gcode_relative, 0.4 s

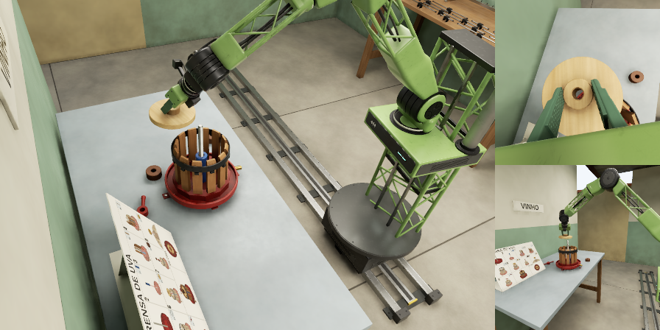R 1022 -34 1114, 38 -49 -79, -82 -58 -3, 47. Base. Camera 1133 938 1819, -26 -66 -70, -95 31 7

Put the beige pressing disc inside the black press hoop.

G91 G1 X-63.0 Y51.7 Z11.1 A-0.5 B1.0 C3.1 S32.7
